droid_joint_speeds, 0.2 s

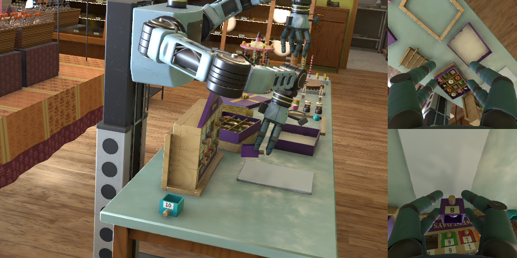R joints 80 38 -92 106 -91 99 -26, 392 -152 92, -22 -18 -96, 9 -98 16, 29, tips 19 -23 131, 19 23 131, -19 28 133, -19 -29 133. L joints 134 62 -112 108 -66 100 -6, 423 279 318, 0 0 -100, 64 -77 0, 54, tips 19 36 131, 19 -35 131, -19 -35 131, -19 36 131. Torso joints 739. Base. Camera 487 -1525 582, -21 93 -32, 97 25 9

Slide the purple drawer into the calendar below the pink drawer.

[-0.12, -0.01, 0.10, 0.36, 0.38, -0.28, 0.57, 0.73, 0.000, 0.000, 0.000, 0.000, 0.000, 0.000, 0.000, -0.011, -0.010, 0.000, 0.010, -0.005, -0.01, -0.01, 0.00, 0.00, 0.00, -0.01, 0.01, 0.51, 0.000, 0.000, 0.000, 0.000, 0.000, 0.000, 0.000, 0.000, 0.000, 0.000, 0.000, 0.000, 0.004, 0.000, 0.000, 0.00]
